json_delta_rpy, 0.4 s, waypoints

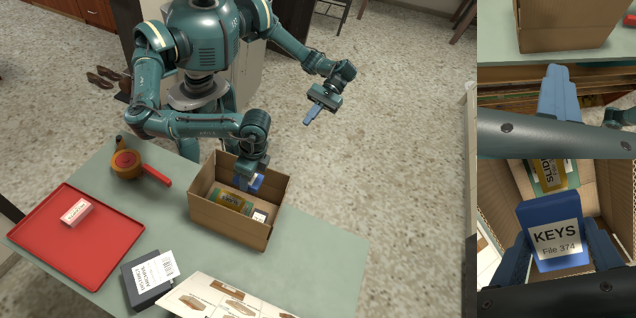R 560 -236 243, 0 2 -100, -41 91 1, 54. L 508 68 247, 11 -84 -54, -99 -12 0, 0. Base. Camera 858 -570 893, -45 43 -79, 64 77 6

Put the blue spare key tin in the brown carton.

{"right": {"position": {"x": 42.6, "y": 26.6, "z": 0.1}, "rotation": {"roll": -0.3, "pitch": -0.4, "yaw": 3.0}, "grip": 0.40}, "left": {"position": {"x": -0.1, "y": 0.2, "z": 0.0}, "rotation": {"roll": -0.1, "pitch": 0.0, "yaw": 0.0}}, "base": {"forward": 0.1, "left": 0.1, "turn_left": 0.0}}
